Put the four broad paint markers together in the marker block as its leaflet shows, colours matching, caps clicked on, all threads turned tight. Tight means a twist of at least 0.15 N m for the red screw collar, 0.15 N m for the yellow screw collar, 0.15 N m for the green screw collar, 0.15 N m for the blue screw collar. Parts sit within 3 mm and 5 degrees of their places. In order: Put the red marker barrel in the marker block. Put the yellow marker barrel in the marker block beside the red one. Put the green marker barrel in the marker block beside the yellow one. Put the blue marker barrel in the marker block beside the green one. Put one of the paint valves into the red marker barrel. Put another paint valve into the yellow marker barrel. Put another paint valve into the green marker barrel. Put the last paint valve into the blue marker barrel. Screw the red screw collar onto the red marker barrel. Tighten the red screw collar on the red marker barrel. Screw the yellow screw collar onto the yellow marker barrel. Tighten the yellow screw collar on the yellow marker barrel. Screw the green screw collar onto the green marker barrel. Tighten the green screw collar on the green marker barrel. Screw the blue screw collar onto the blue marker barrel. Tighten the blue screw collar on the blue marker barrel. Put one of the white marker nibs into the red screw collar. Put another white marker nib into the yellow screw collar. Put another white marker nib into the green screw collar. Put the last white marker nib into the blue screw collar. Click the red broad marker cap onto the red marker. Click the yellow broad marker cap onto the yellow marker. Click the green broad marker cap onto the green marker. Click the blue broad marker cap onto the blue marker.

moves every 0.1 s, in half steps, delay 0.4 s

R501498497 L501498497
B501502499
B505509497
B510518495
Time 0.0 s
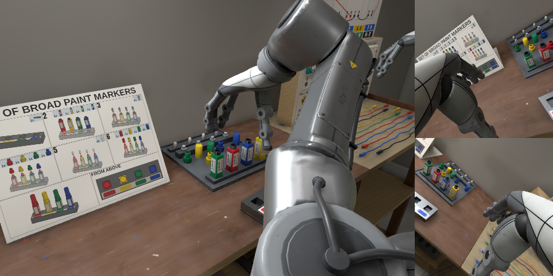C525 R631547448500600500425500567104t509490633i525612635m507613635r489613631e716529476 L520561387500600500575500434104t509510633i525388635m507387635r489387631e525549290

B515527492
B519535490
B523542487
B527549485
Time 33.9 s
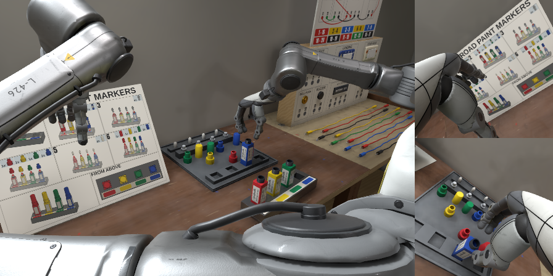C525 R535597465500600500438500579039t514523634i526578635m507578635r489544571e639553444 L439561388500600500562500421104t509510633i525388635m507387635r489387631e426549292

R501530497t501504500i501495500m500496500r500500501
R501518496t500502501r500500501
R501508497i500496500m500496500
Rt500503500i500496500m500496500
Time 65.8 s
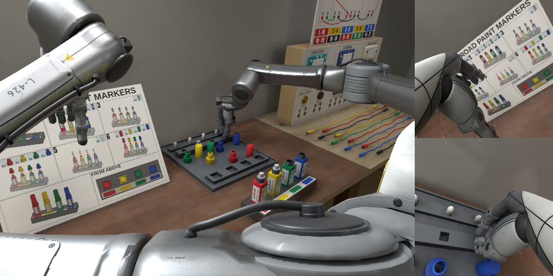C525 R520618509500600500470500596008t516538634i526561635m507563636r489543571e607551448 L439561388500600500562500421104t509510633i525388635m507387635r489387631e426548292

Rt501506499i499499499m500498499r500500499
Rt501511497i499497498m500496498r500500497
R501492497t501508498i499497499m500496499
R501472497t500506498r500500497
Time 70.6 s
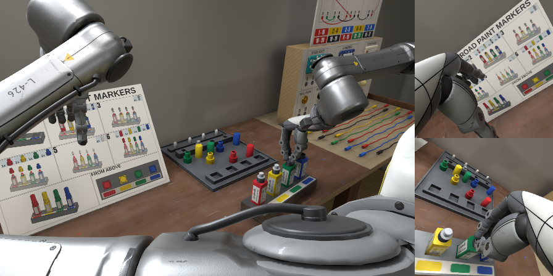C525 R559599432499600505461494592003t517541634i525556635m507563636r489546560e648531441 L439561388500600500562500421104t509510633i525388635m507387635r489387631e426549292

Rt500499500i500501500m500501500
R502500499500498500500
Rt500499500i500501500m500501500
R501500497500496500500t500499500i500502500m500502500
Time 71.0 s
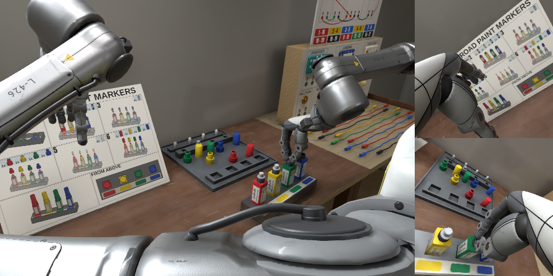C525 R560599431499600506461494592004t517540634i525557635m507563635r489546560e648531441 L439561388500600500562500421104t509510633i525388635m507387635r489387631e426549292

R501500497500496500500t500497500i500504500m500504500
R502500499500496500500t499494500i501510500m500507500r500499503
R502496499500496500500i500512500r500499505
R500478500i500512501m500505501r500499506
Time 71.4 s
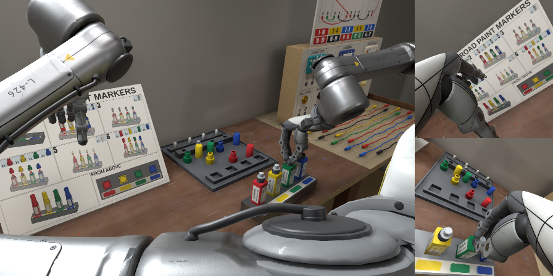C525 R560599431499600506460494591006t517539634i525558634m507564635r489546560e648531441 L439561388500600500562500421104t509510633i525388635m507387635r489387631e426549292

R493458504i500505501m500502500r500499506
R470450524500498500500t500498501r500499506
R448456546497494499500r500499505
R428470565497492499500m500499500r500499503
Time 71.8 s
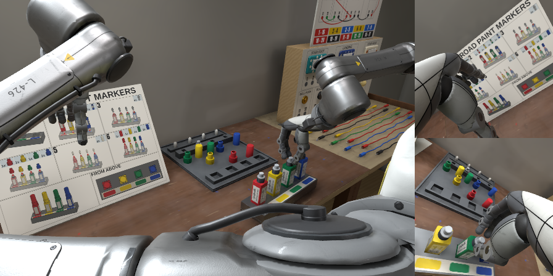C525 R560598432499600506457494590021t516533634i525569634m507571635r489545564e650529440 L439561388500600500562500421104t509510633i525388635m507387635r489387631e426549292

R421484574498492501500t500499500
R419496576498492501500
R419502576501494502500
R419506574501494502500e435520519
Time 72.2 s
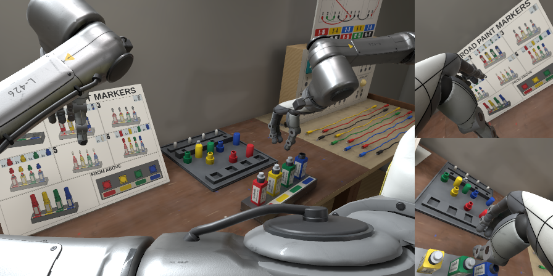C525 R548589442500600504454497589024t515531635i526571635m507571635r489544571e645527442 L438561388500600500562500421104t509510633i525388635m507387635r489387631e426549292

R418510572501492502500e430518516
R419516574501492502500
R421518574501492502500
R421522575501492502500
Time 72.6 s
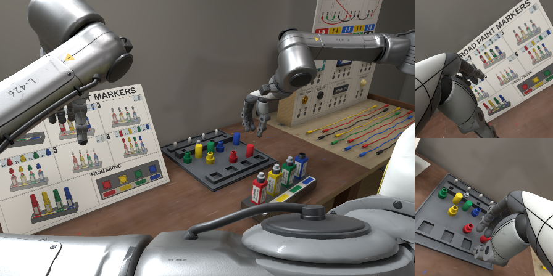C525 R533589456500600502450498587024t515530634i526571635m507570635r489544571e633531446 L439561388500600500562500421104t509510633i525388635m507387635r489387631e426549292

R421526574501492502500
R424530570501494502500
R427534567501494502500
R437538560503494501500
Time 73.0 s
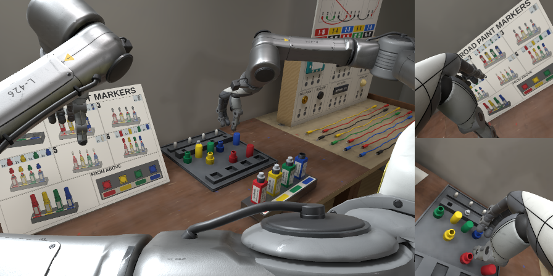C525 R514594474500600500444500583024t515530634i526571635m507570635r489544571e618536448 L438561388500600500562500421104t509510633i525388635m507387635r489387631e426549292

R449542545503494501500
R471540526
R488534510
R501520502
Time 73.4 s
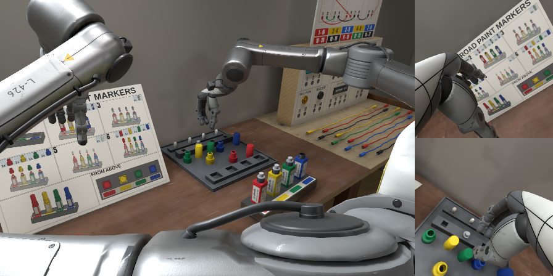C525 R499601487501600499441502580024t515530634i526571635m507570635r489544571e601542448 L438561388500600500562500421104t509510633i525388635m507387635r489387631e426548292

hold
hold
R501500497
hold
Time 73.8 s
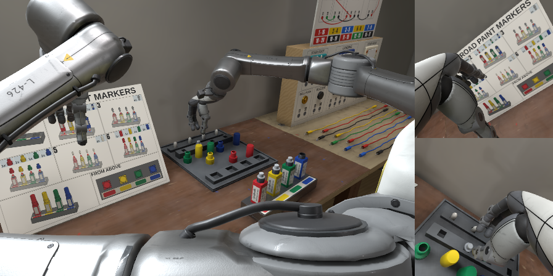C525 R496607490501600500440501580024t515530634i526571635m507570635r489544571e596547447 L438561388500600500562500421104t509510633i525388635m507387635r489387631e426548292

hold
R501514497t501503500i500497500m500497500
R501530497t500505499i500499500m500498500
R501540497t500502500m500499500
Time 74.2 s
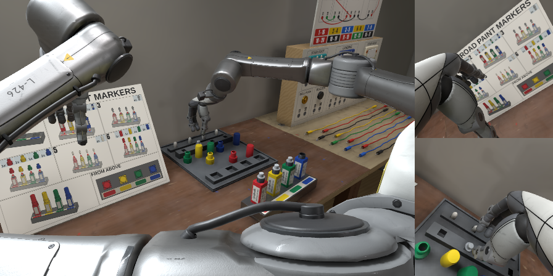C525 R496608490500600500440500580024t515530634i526571635m507570635r489544571e596547447 L438561388500600500562500421104t509510633i525388635m507387635r489387631e426548292

R501538497t500503500i500497500m500498500
R504530499t500503500i500495500m500495500
R504518499t501504500
R501508497t501504500i500495500m500495500
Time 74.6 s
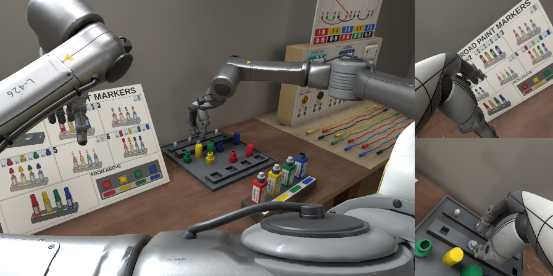C525 R496613490500600500440500580019t516534634i526569635m507568635r489544571e596549446 L438561388500600500562500421104t509510633i525388635m507387635r489387631e426548292

Rt501504500i500495500m500495500
Rt501504500i500495500m500495500
Rt500499500i500495500m500501500
Ri500495500m500501499
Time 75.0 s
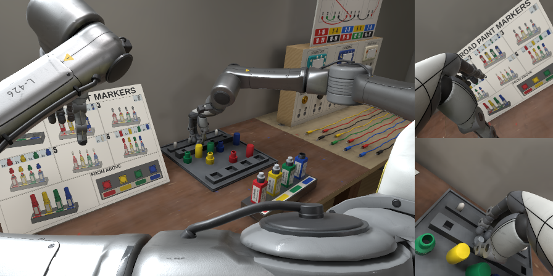C525 R496618490500600500440500580009t516538634i526563635m507563635r489544571e595552446 L438561388500600500562500421104t509510633i525388635m507387635r489387631e426548292

Rt500502500i500497500m500498499
Rt501507499i499498499m500495499
Rt501508498m500494499r500500497
R502496499t501509497i499497498m500494498
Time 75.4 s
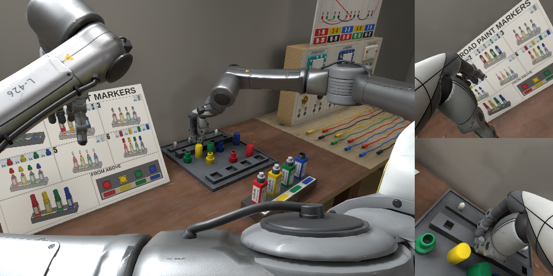C525 R496618490500600500440500580007t516537634i526558636m507563635r489544571e595552446 L438561388500600500562500421104t509510633i525388635m507387635r489387631e426548292

R502478499t501508497r500500497
R503456497t501508498m500493497r500500497
R515432489t500508498r500500497
R533422477498504501500t500508498r500500497
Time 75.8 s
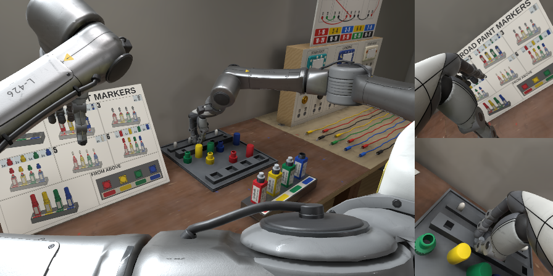C525 R496618490500600500440500580004t517540634i526558635m507562636r489544569e595552446 L438561388500600500562500421104t509510633i525388635m507387635r489387631e426548292

R556426463498506501500t500509497m499492496r500501497
R573438454500508500500t501510497i499496499r500501497
R584450448500508500500t501511497m499491496r500501497
R587456445497508499500t501511496
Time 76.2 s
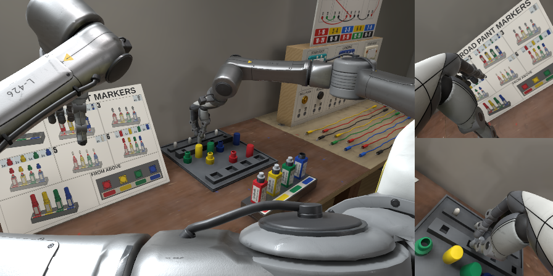C525 R500604487499600500441500581004t517540634i526558635m507562636r489544565e600545447 L438561388500600500562500421104t509510633i525388635m507387635r489387631e426548292

R589462444497508499500t501512496i498495498m499492496r500501498
R591466442497508499500t501512496
R591470442497508497500t501511496r500501499
R593472441497508497500t501511496
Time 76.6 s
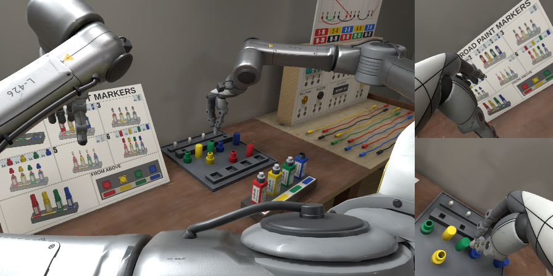C525 R517594476499600501446499584003t517540634i526558635m507562637r489545562e617537448 L439561388500600500562500421104t509510633i525388635m507387635r489387631e426548292

R592474439497508499500t501511496
R592478439497508499500t501511496
R593480441499508496500t501511497
R594482441499508496500
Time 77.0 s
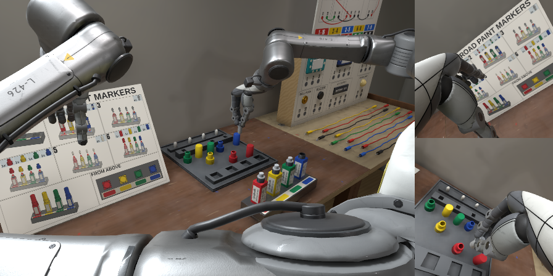C525 R533589466499600501450499587003t517541634i525558635m506562636r489546560e635530445 L439561388500600500562500421104t509510633i525388635m507387635r489387631e426549292

R593486441497508499500
R589492442497508499500
R580498447497508499500
R566506456497506499500
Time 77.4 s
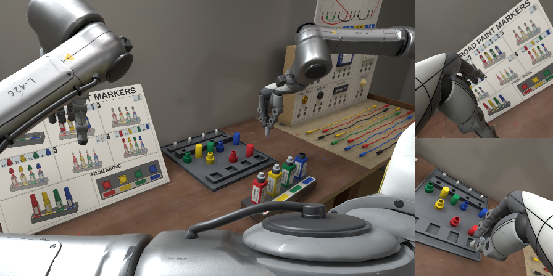C525 R555585453499600501456499590003t517541634i525558635m506562636r489546560e652524439 L439561388500600500562500421104t509510633i525388635m507387635r489387631e426549292

R541518472
R520526485
R506518494t501508498i500497499m500494497
R501506497499500498500t501508498
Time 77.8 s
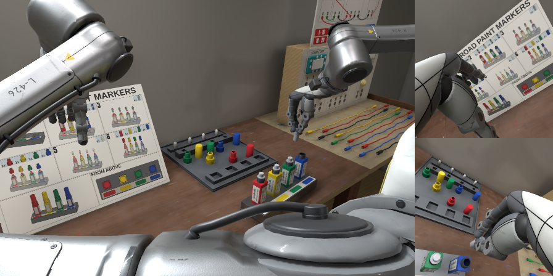C525 R570585443499600500460499592003t517541634i525558635m506562636r489546560e666519430 L439561388500600500562500421104t509510633i525388635m507387635r489387631e426549292

Rt501508498
Rt501508497i499497499
R501500497
R499504496506500498500
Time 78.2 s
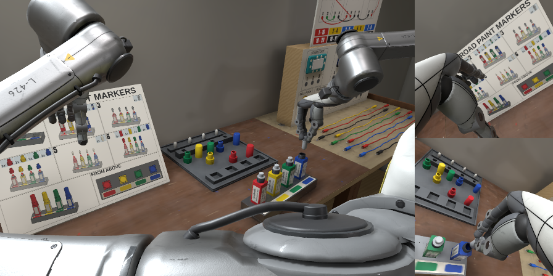C525 R571588443500600500460500592003t517541634i526558635m506562636r489546560e667520429 L439561388500600500562500421104t509510633i525388635m507387635r489387631e426549292

R498508494510502497500
R498512494508502498500
R499512496504500499500
R499510498
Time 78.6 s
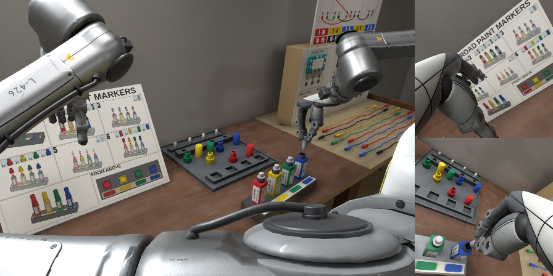C525 R571589442501600502460498592003t517541634i526558635m506562636r489546560e667520429 L439561388500600500562500421104t509510633i525388635m507387635r489387631e426549292

R501506497
R501508497
R501512497
R499516498
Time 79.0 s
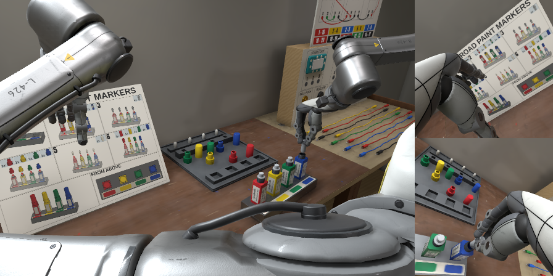C525 R571591442502600504461497592003t517541634i526558635m506562636r489546560e665522431 L439561388500600500562500421104t509510633i525388635m507387635r489387631e426549292

R499516498
R501516497
R501516497
R501516497
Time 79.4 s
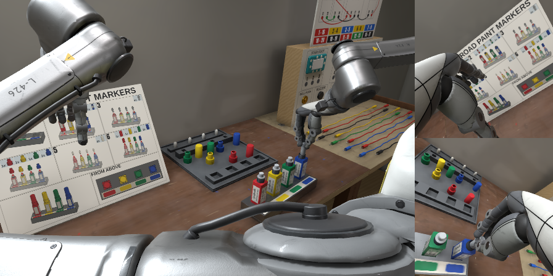C525 R571595442502600505461496592003t517541634i526558635m506562636r489546560e664523431 L439561388500600500562500421104t509510633i525388635m507387635r489387631e426549292

R501516497
R501510497
hold
Rt501509497m500493497
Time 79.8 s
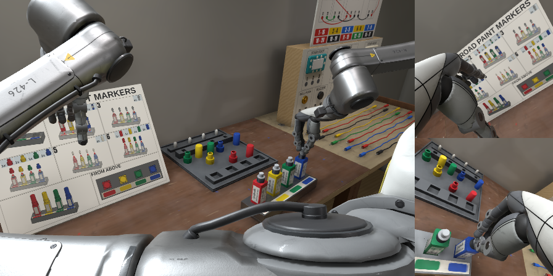C525 R571598442501600505461496592003t517541634i526558635m506562636r489546560e664525432 L439561388500600500562500421104t509510633i525388635m507387635r489387631e426549292

Rt501510497i499496498m500492497
Rt501510497
Rt500506498i499499499m500496498r500500502
R501500497t499498500i500506501m500502499r500498506
R501500497500498500500t499493500i500510501m500506499r500497508
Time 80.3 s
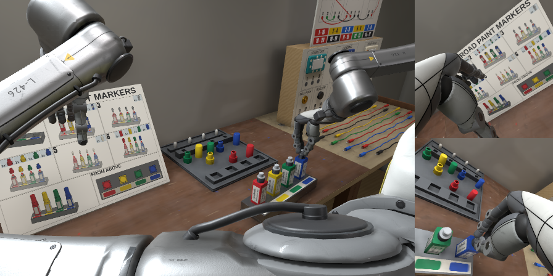C525 R571599442501600505461496592003t517541634i526558635m506562636r489546560e664526433 L439561388500600500562500421104t509510633i525388635m507387635r489387631e426549292

Rt499492500i501510500m500506499r500498508
R502498499500496500500t499493500i500508500m501506500r500499506
R501498497500496500500t500497500i500503500r500500503
R499498498500496500500m500501500
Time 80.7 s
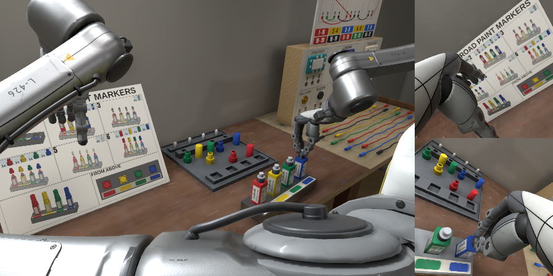C525 R571599442501600505460496592008t517539634i525562635m506564635r489544566e664526432 L439561388500600500562500421104t509510633i525388635m507387635r489387631e426549292

R499494498500496500500i500499500m500499500
R500478500t500501500
R494462502t500498500i500502500m500502500
R473458515500496500500t499496500i500504500m500505500
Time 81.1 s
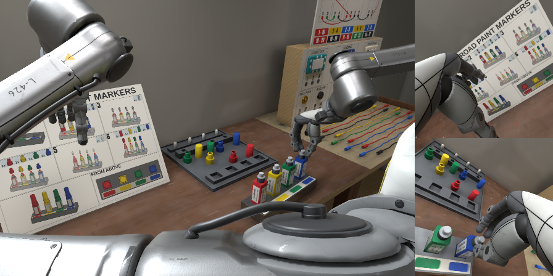C525 R571599442501600505458496591021t516532634i526569635m507569635r489543571e664525432 L439561388500600500562500421104t509510633i525388635m507387635r489387631e426549292

R450464533498494501500i500504500
R429482548498492501500
R419498555498490501500e433522540
R417510556498490501500e429526540
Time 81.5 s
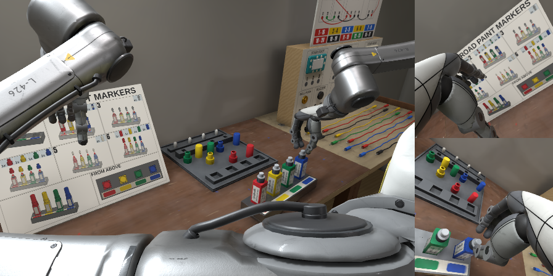C525 R570594443501600505457496590022t516532634i526570635m507570635r489543571e664523432 L439561388500600500562500421104t509510633i525388635m507387635r489387631e426549292

R417516556499490503500e429530535
R418524553499490503500
R420528553499490503500
R424534551501490502500
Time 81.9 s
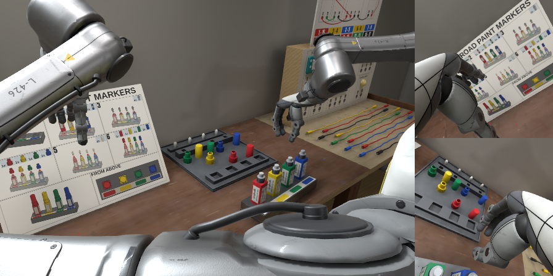C525 R553592455502600502450499587028t515529634i526573635m507573635r489543571e652527439 L438561388500600500562500421104t509510633i525388635m507387635r489387631e426548292

R429540548501490502500
R441542540501492502500
R455540531501494504500
R476538516501496504500
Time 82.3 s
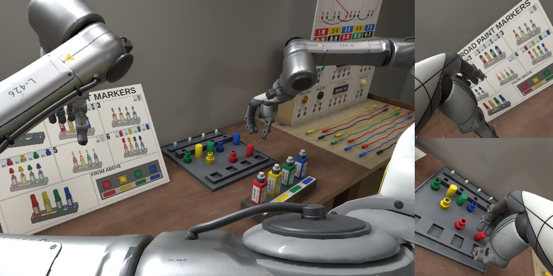C525 R536598466501600500444501583028t515529634i526573635m507573635r489543571e637534445 L439561388500600500562500421104t509510633i525388635m507387635r489387631e426549292

R492532507
R500518500
hold
R501500497
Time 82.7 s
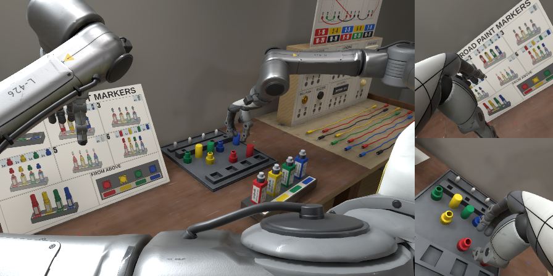C525 R526605473501600499440501580028t515529634i526573635m507573635r489543571e628541447 L438561388500600500562500421104t509510633i525388635m507387635r489387631e426549292

hold
R501502497t500501500i500499500m500499500
R499514498
R499530498t500507499i499497499m500497499r500500499
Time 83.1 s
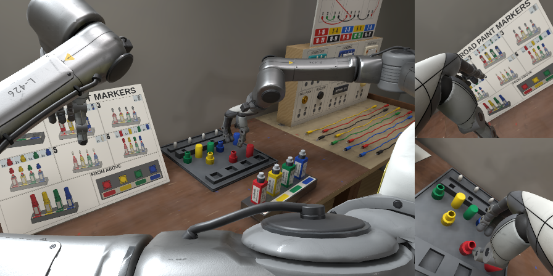C525 R526609473500600500440500580028t515529634i526573635m507573635r489543571e628542447 L439561388500600500562500421104t509510633i525388635m507387635r489387631e426549292

R499538498t500502500i500498500m500498500r500501500
R501540497t500503500
R501530497t500506498i500497499m500497499r500501498
R501518497t500500501i500499500m500498500r500499500
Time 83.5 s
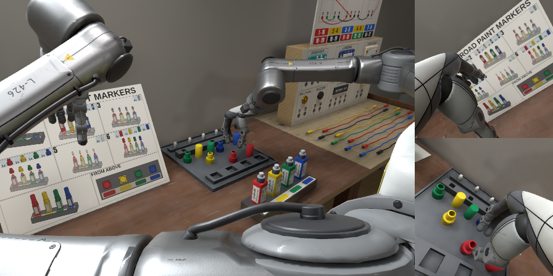C525 R525612473500600500440500580026t515530634i526572635m507572635r489543571e627544447 L439561388500600500562500421104t509510633i525388635m507387635r489387631e426549292

R501508497t500502501i500496501m500496501r500499501
R501504497i500498501m500497501
Rt501504500i500496500m500496500
Rt501505500i500494500m500494500
